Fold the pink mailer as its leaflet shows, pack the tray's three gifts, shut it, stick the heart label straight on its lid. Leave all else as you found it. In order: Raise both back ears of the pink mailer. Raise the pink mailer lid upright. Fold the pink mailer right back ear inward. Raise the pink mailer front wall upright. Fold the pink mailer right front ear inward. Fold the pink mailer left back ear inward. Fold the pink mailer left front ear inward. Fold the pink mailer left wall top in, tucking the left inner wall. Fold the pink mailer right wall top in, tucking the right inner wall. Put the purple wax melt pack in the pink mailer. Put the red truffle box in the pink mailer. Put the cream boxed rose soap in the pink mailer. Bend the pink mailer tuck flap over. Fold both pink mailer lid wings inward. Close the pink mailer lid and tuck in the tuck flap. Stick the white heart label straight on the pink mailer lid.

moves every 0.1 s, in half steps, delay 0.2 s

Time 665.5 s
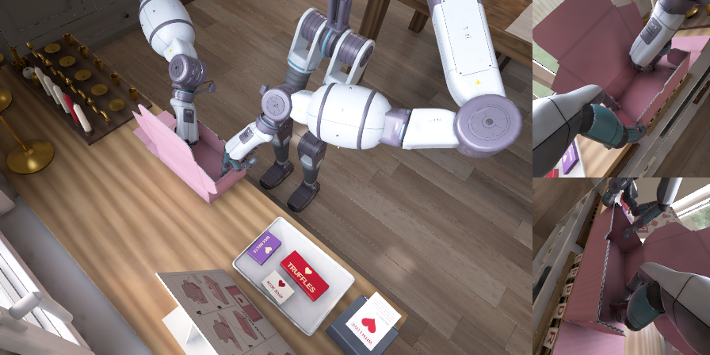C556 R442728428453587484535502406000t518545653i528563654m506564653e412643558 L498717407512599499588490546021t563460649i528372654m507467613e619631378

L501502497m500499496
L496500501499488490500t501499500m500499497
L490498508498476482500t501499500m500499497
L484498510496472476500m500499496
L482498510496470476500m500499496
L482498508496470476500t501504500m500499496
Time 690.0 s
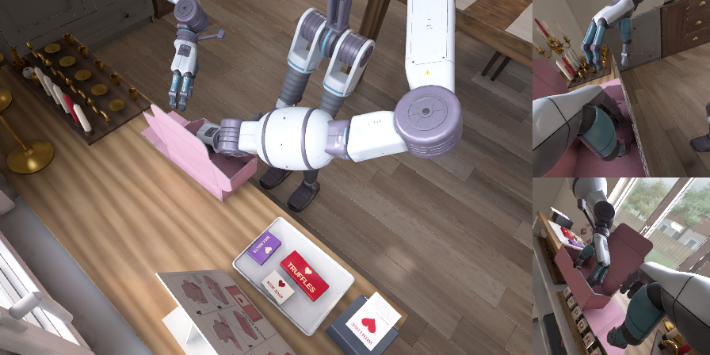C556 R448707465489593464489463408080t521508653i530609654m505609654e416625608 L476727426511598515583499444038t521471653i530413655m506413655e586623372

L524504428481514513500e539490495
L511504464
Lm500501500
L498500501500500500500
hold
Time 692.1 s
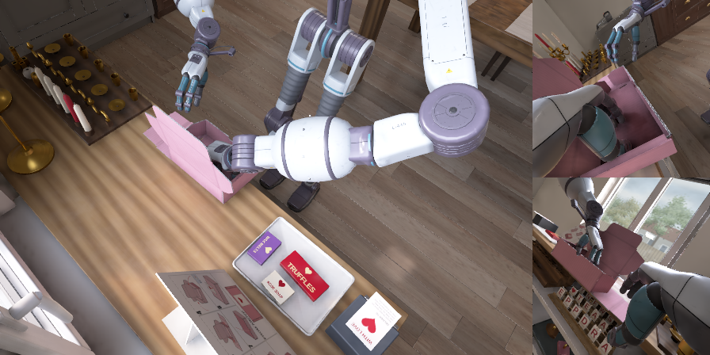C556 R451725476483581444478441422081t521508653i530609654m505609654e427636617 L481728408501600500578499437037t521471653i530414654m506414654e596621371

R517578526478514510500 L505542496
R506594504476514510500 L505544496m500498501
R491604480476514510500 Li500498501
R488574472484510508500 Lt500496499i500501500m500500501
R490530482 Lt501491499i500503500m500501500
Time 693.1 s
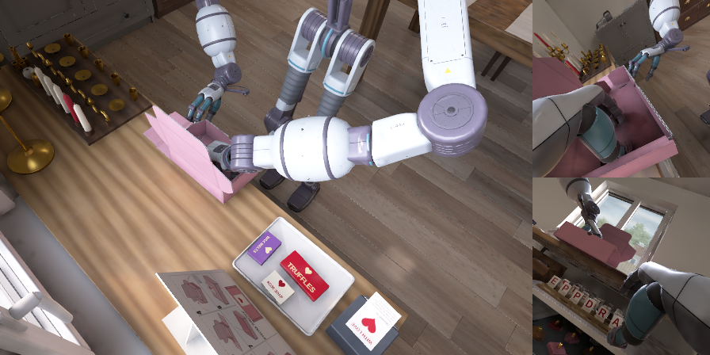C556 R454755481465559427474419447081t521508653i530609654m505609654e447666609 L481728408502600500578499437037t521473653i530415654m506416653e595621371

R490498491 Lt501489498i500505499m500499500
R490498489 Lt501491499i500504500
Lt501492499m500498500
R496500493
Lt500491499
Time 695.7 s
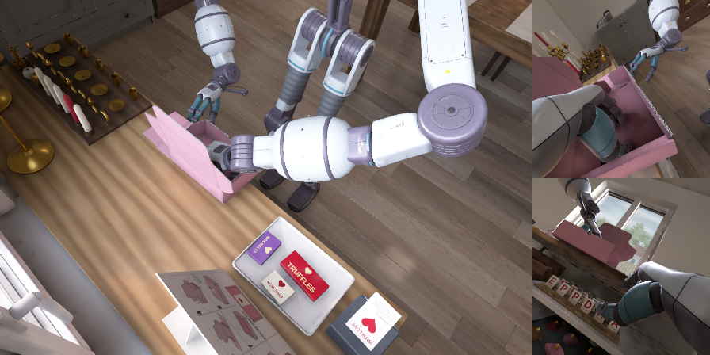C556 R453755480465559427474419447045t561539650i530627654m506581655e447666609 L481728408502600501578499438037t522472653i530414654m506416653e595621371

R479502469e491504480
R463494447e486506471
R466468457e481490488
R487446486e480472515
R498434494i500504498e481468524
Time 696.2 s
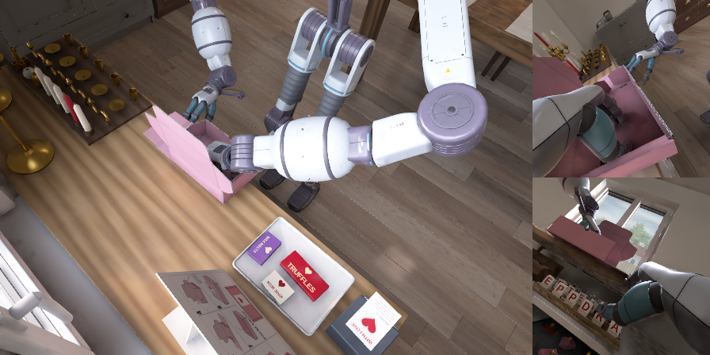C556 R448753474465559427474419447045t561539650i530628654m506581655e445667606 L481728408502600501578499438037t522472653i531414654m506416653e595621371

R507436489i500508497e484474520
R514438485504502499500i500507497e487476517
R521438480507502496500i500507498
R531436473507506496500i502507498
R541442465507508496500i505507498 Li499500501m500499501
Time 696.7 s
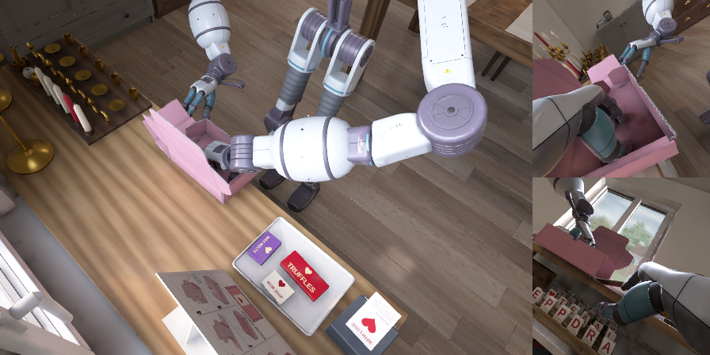C556 R450738473465561429473421445041t561539650i528620656m506581655e441660610 L480728408502600501578499437035t522471653i530416653m506416653e595621371

R538448451505508490500i508511497 Lt500496500m500498502
R529456442502504482500i509515495 Lt500500501i500497501m500498501
R523464443499510479500i508511497 Lt500501501i500496501
R523468450499514477500i503502499 Lt500502501
R524478460498512482500i497496501m501503500e516532473 Li500495501
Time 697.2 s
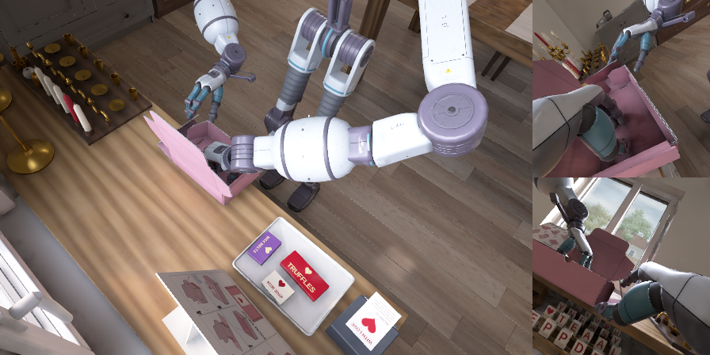C556 R457725463467567434461426445046t561539650i534632653m505579654e442661610 L481728407502600500578499438028t521466652i530419653m506416653e595621371

R515484470497508486500i494496501m502502500 Lt500503501m500497502
R505494484i495501499
R499500492m502499500 Li500495502
Rm500497500
Rm499495499
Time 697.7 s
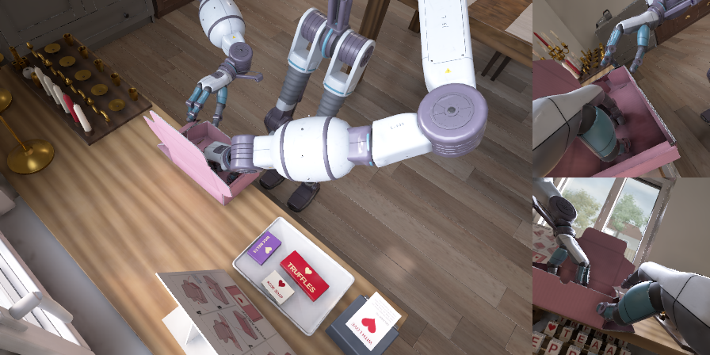C556 R462719456470570435448431450045t561539650i530625655m507583655e446667604 L481728407502600500578498438029t521466652i530419653m506416653e595621371

R497504492502500499500m498494499
R497504480503504497500m498493498
R495502468503506497500 Lt500503501
R493502467501504497500m499499499
R490500472497500499500m500505502
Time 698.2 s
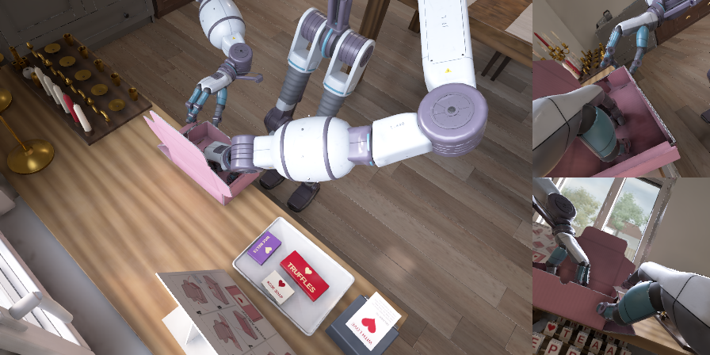C556 R461720454469571436446432450041t561539650i530625655m505576653e446668603 L481728407501600500578499438029t521467652i530420653m506417653e595621371

R496502476493496498500t501504498m502510503
R499506473493492498500t501506498m503513503
R492506471501476496500t501508497m504511502
R481504470509460490500t501512497m503505501e431442496
R474504475517460488500t500516496m501495499e422430493
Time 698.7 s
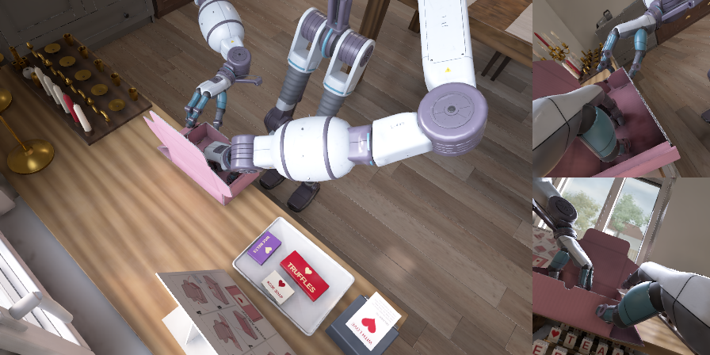C556 R462719449474569433448431450050t560535650i530625655m507587656e447670600 L481728407501600500578499438029t521467652i530420653m506417653e595621371

R476504481523468486500e430436486
R481500481525474487500t500507500e435440478
R481498483528476488500t501509498
R482498485528480488500t500512497
R483502489528486488500t500511497
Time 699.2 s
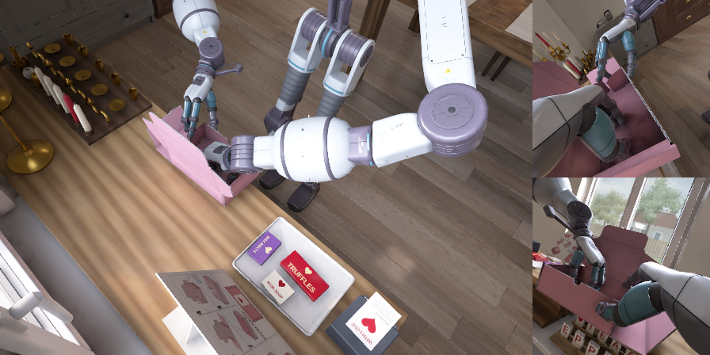C556 R460721446502581442462447424046t563537650i530625655m508584655e430655598 L480728407501600500578499438029t522467652i529419653m506417653e595621371

R486502490528488490500t500510497
R484500491529490492500t500509497
R489500491530498494500t500508497
R493500492531506498500t500507498
R496502493532510500500e468466437
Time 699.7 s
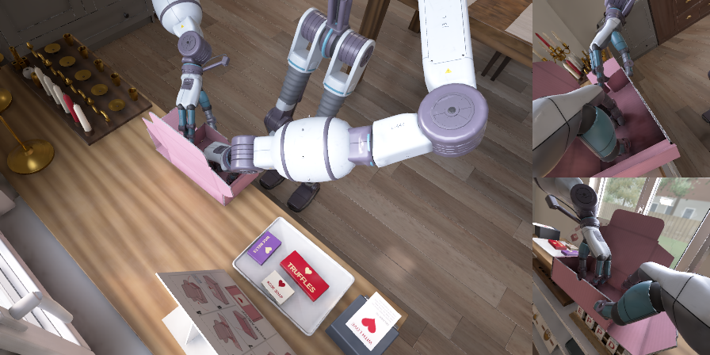C556 R459721445514592464469469410044t568539648i530625655m508584655e415641588 L480728407501600500578499438029t522467652i529419653m506417653e595621371

R497502491534510501500t498508498e472472429
R501500489543516502500t496509499e477482415
R502498489548520505500t494509499e481490403
R497492492537510510500t493511499e485486419
R488488496525494517500t494512499
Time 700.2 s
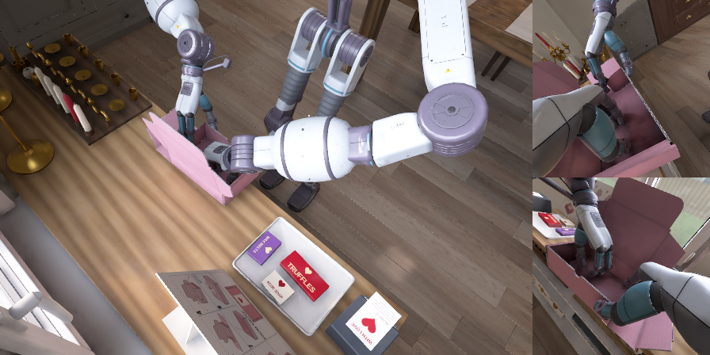C556 R459721446512599492460497408045t567539648i530625655m508584655e408633572 L480728407501600500578499438029t522467652i529419653m506417653e595621371

R480486498519486519500t496513498
R477486500517484518500t497512497
R480490498510490511500t500509497
Rt500507498
Rt501505498
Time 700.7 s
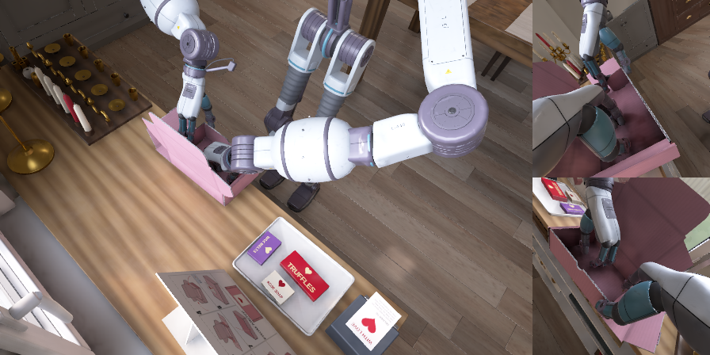C556 R457719447498599511467510406041t566542647i530625655m508584655e405629559 L480728407501600500578499438029t522467652i529419653m506417653e595622371

Rt500503498
Rt499501499
Rt497500500
Rt495502500
Rt493504500
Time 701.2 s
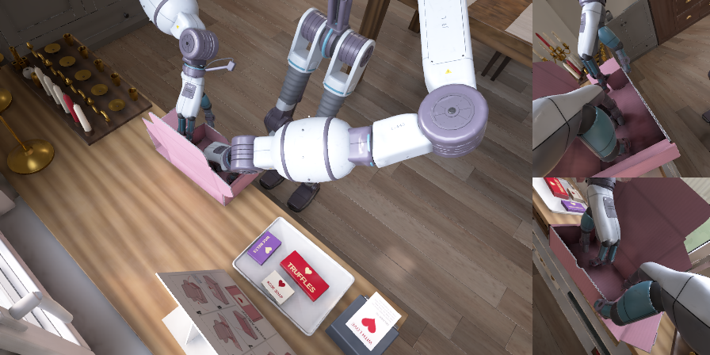C556 R456718447497599512467510406043t569540646i530625655m508584655e404628558 L480728407501600500578499438029t522467652i529419653m506417653e595621371

R507508489497504497500t492507500
R525516481492510496500t493509500
R535516473490514495500t496512499m500499500
R535510467488516496500t500514498e517536481
R537502466485516494500t500514498m501498500e519534481
R538502470486516496500m501498499e519538483
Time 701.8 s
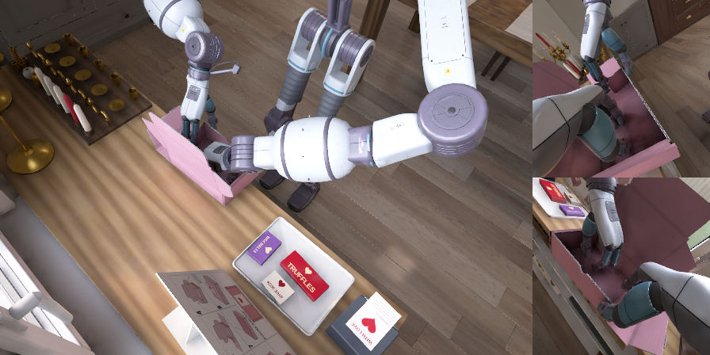C556 R461720445500600508463507408042t560541648i530625655m508583655e406633556 L480728407501600500578499438029t522467652i529419653m506417653e595621371

R540504476487518498500t500513496e523544481
R540506482490518501500t500507497
R537504490492516503500t501499499
R531504498495512504500t502492499
R513488500493506504500t502488500
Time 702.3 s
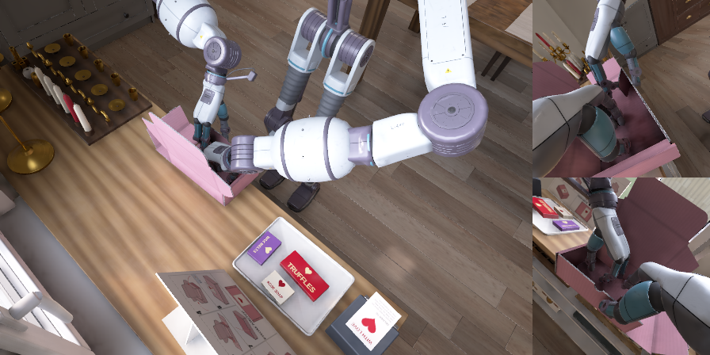C556 R472720439503600497451498413035t560547649i530625655m509581654e411642552 L480728407501600500578499438029t522467652i529419653m506417653e595621371

R490464497490500508500t501492501
R476438498481496513500t500498502m500499500e484474527
R478426503474492515500m500498500e483472542
R478452533470490517500e488480576
R474492566474490515500e497488609
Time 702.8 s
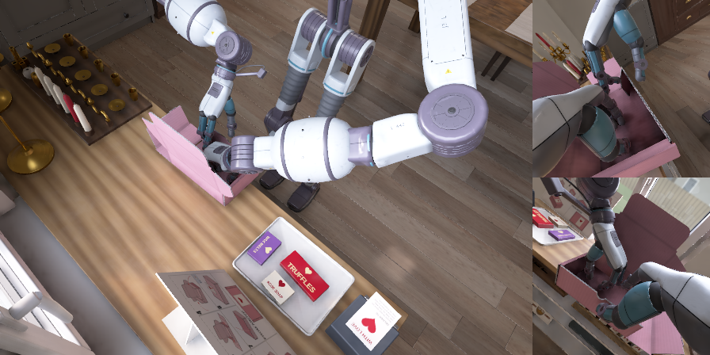C556 R474713439496599487448487416045t561537649i530625655m509581654e412644553 L480728407501600500578499438029t522467652i529419653m506417653e595621371

R471518588475492515500e506486627
R471522593474492515500e513480629
R471526593474492515500e516474626
R470530591476492517500e519474616
R474554579474492515500e524492589
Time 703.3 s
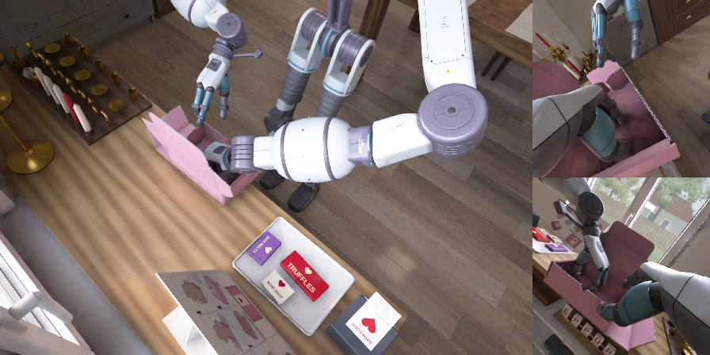C556 R467708454484591463458460419043t561539650i530625655m509579654e412639579 L480728407501600500578499438029t522467652i529419653m506417653e595621371

R477588563471494514500e530518557
R483614555470494512500e535540528
R483616550468494513500e535550509
R490604533474498511500e532558489
R497590510484502508500e531564473
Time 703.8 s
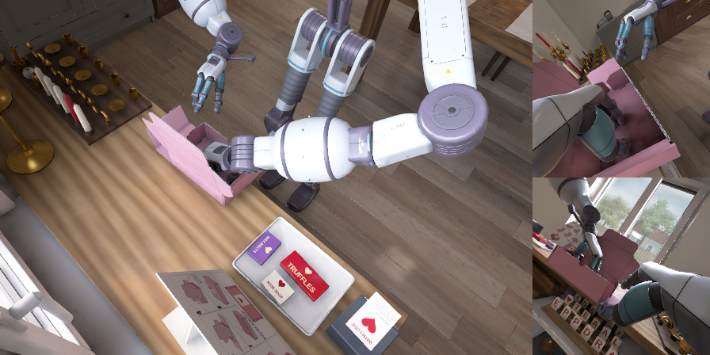C556 R461723472475577441470436429043t561539650i530625655m509579654e419639598 L480728407501600500578499438029t522467652i529419653m506417653e595621371

R496578489487504506500e530564464
R495576487489506506500e531562462
R492576482489506504500e533560459
R487572475491506503500e534556457
R488550479e523538469
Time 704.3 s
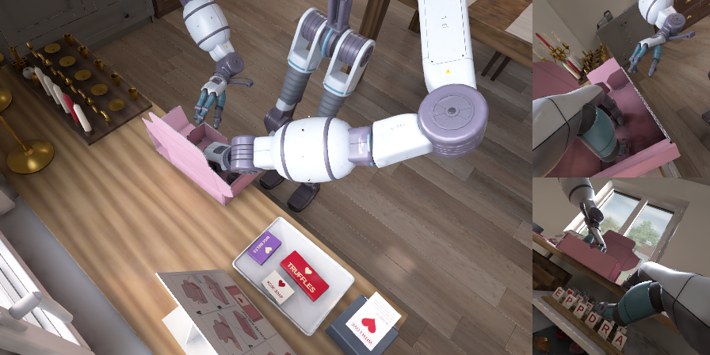C556 R460746475469563428475422442043t561539650i530625655m509579654e427655592 L480728407501600500578499438029t522467652i529419653m506417653e595621371

R494522489
R497506499
hold
hold
hold
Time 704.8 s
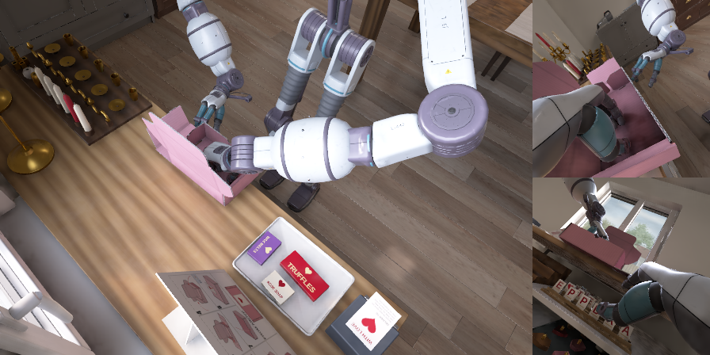C556 R458755472466559426475419447043t561539650i530625655m509579654e432663586 L480728407501600500578499438029t522467652i529419653m506417653e595621371

R485500482
R474496467
R476476472
R490460489
R497450497
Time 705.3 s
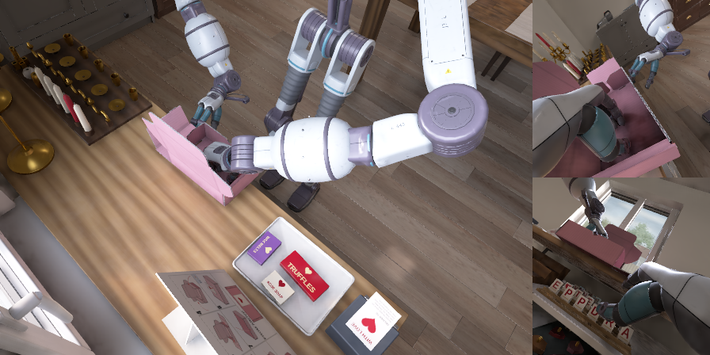C556 R455754468466559427475419446043t561539650i530625655m509579654e431663585 L480728407501600500578499438029t522467652i529419653m506417653e595621371

R501450491i500507498e482476510
R507450485501502496500e483478506
R511454477501504489500i499507498
R508470480501502491500
R503490490501500496500i499507497
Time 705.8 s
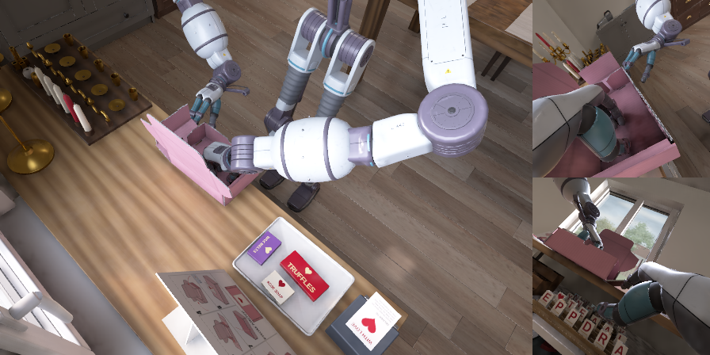C556 R455743467467560427474420446043t561539650i530625655m509579654e427657588 L480728407501600500578499438029t522467652i529419653m506417653e595621371

Ri501509497
Ri502510496
Ri503502500
Ri503493503
Ri503493503
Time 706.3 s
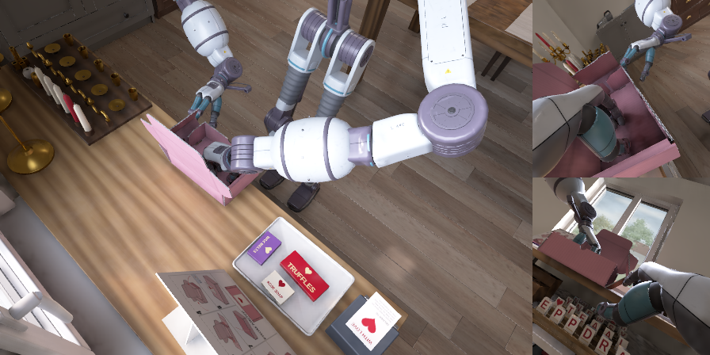C556 R457739465468561428470421446048t561539650i530635651m509579654e426656588 L480728407501600500578499438029t522467652i529419653m506417653e595621371

Ri502493502
Ri500494502
Ri498496501
Ri497494501
R499502496i496502499
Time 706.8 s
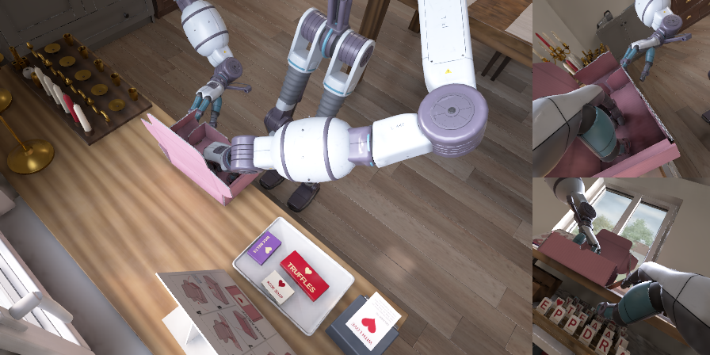C556 R457739465468561428470421446043t561539650i531624655m509579654e426656588 L480728407501600500578499438029t522467652i529419653m506417653e595621371

Ri497512496
R502498493501502497500i499510497
R508492487499504492500i502509497
R512488481498506488500i505508498
R516486478498506488500i508507498
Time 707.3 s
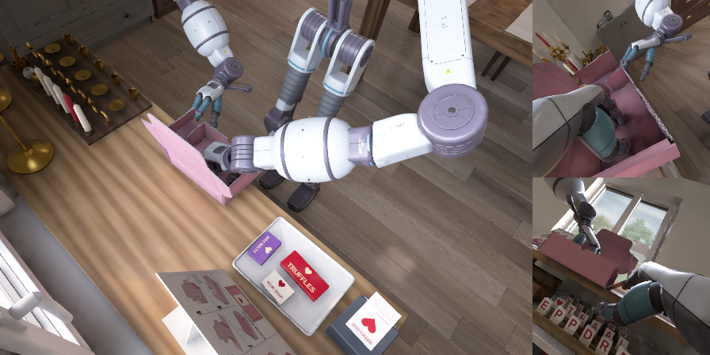C556 R457738465469562428469422446042t561539650i527624655m509579654e426656588 L480728407501600500578499438029t522467652i529419653m506417653e595621371

R520484472499508484500i508506498
R526484464497512473500i506506498
R522480459494514470500i502507498e511520475
R511474458491512474500i497507497
R500470464493508481500i492507497
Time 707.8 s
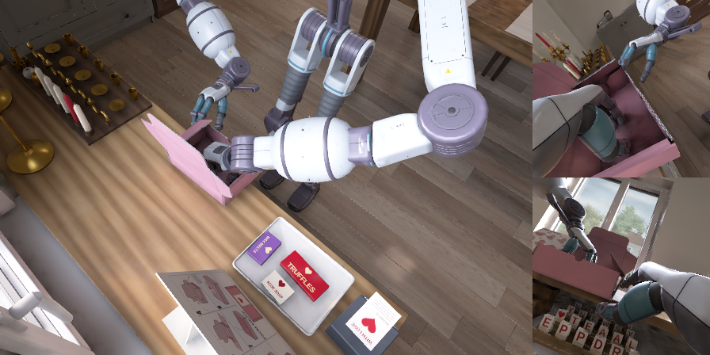C556 R463734458474564428451427452043t561539650i535626655m509579654e428659586 L480728407501600500578499438029t522467652i529419653m506417653e595621371

R496470476i492505497
R494468483503500497500i492499500
R494468487i496494502
R492472482511488502500i502493503
R488474470523472505500i506494503e452444495
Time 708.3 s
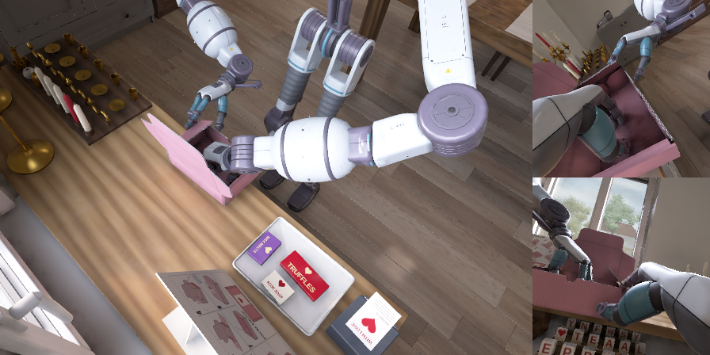C556 R463726452477565428441432457046t561539650i524632652m509579654e428660583 L480728407501600500578499438029t522467652i529419653m506417653e595621371

R487478468523470505500i505498501m501501500e451440492
R492490482513482502500i503502499
R497498492t500505499
Rt501507498
Rt501508497
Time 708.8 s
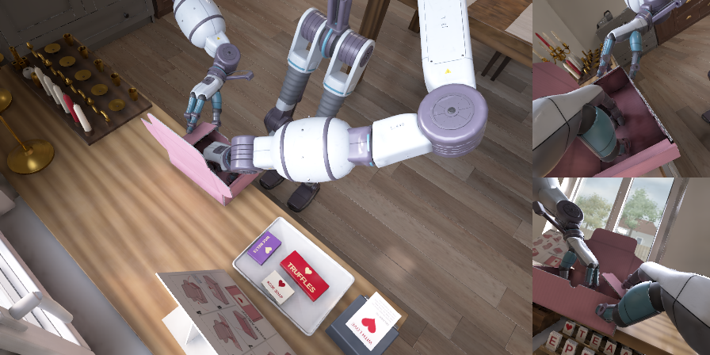C556 R461721448487574434451437439045t561536650i530625655m509577653e420650583 L480728407501600500578499438029t522467652i529419653m506417653e595621371

R495500491506492498500
R487498486515478495500t501507497
R478498480520468491500t501508497i500508497
R476498479523464488500
R478500480526468489500
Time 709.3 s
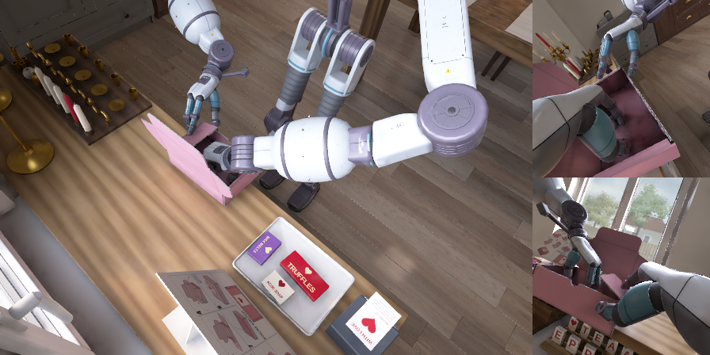C556 R460720447494578438457442431040t564540648i530624655m509576652e417646584 L480728407501600500578499438029t522467652i529419653m506417653e595621371

R485504480528478490500t494500503i500507498e462440469
R490508482528484490500t494501503e464444455
R492512484530486490500t494503502i499507497
R494514483532490493500t495507501
R499512484533498497500t497510498i499499500
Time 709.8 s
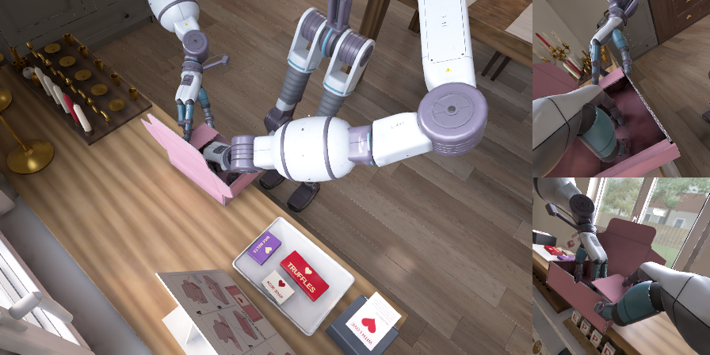C556 R457720446513589456469461413045t565537649i530633652m509573651e408630581 L480728407501600500578499438029t522467652i529420653m506417653e595621371

R503512484536504500500t498508498i499494502
R505514484537508502500
R507514483543512502500t494503501i500494503
R509514482552518503500t497505499e482444362
R507508485551514508500t499506498i498494502e487442365
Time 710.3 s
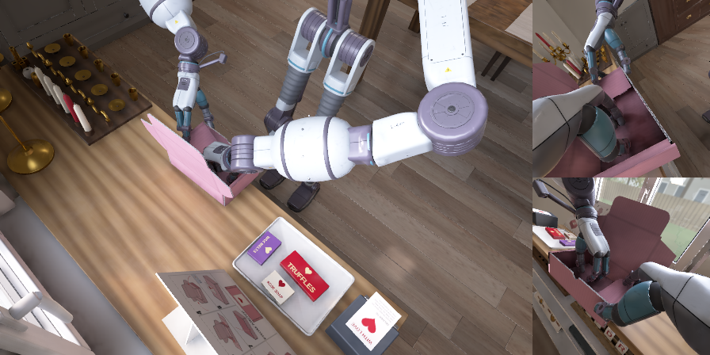C556 R457720446513597478466484407047t565536649i531635651m508573652e401618567 L480728407501600500578499438029t522467652i529420653m506417653e595621371

R499504492539498514500t501508498i495494502e492448397
R492500496527486518500t501512497i493493502
R487496498523480517500t500516496i492493502
R484494497518484515500
R488496496511492509500t492500502i498492503
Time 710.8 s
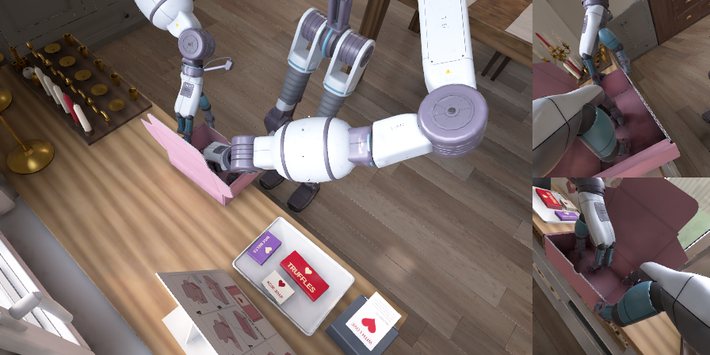C556 R457719447502600505465506407047t566538648i532636651m508574653e398607545 L480728407501600500578499438029t522467652i529419653m506417653e595621371

R490500495t492501502i498493502
Rt492502501i497493502
Rt497507499i495494502
Rt501508497i493494502m498487493
Rt501510497i491494502
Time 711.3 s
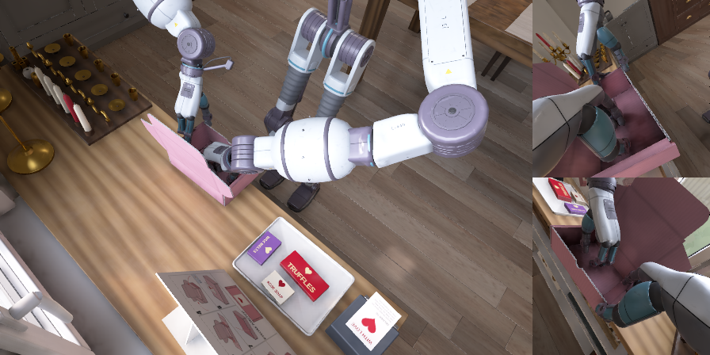C556 R456718447497599511471510405048t562537650i532636651m509575653e398602541 L480728407501600500578499438029t522467652i529419653m506416653e596621371

Rt500512497i491493502
Rt500513497
Rt500514496i495492502
Rt500514496i497492503
Ri499492503
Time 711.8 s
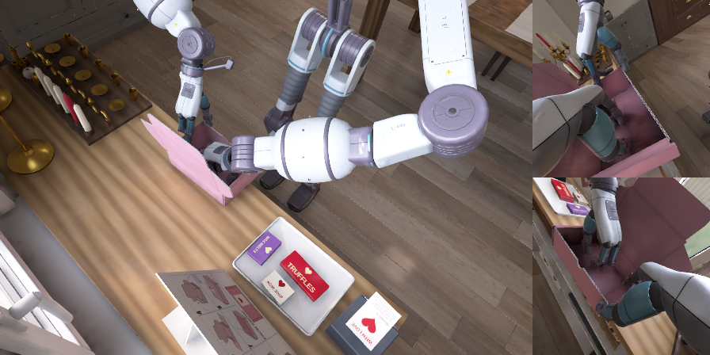C556 R456718447497599511472510404039t563539649i528635651m507562646e398602540 L480728407501600500578499438029t522466652i529419653m506416653e595621371

hold
hold
hold
Rt496498502i501490504m500488491
Rt497499501i501487504
Rt500501500i501486505m500489491
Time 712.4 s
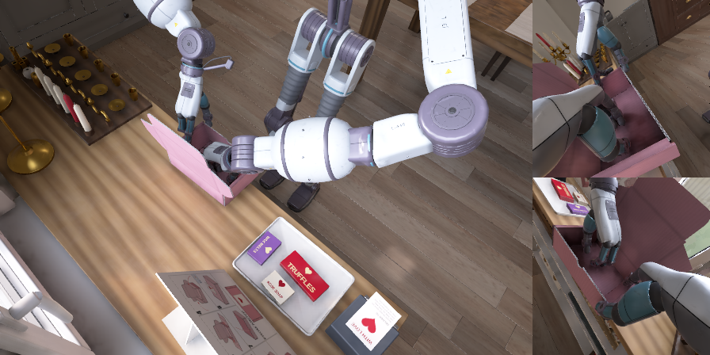C556 R456718447496599511472510404038t565540648i530635651m507562646e398602540 L480728407501600500578499438029t522467652i529419653m506416653e595621371

Rt501506498i499489503m500490490
Rt501508498i496493502m500490490
Rt501509498i494493502m500491490
Rt500511497i492493501m500492489
Rt501509498i492493502m501492489
